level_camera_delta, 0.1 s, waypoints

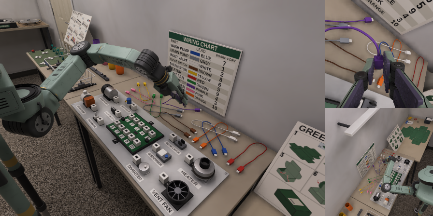R 97 428 690, 60 76 26, 79 -50 -35, 15. Base. Camera 1450, 2 57 82, 100 -3 0

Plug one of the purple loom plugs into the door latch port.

R487501474518509500485 B500500500
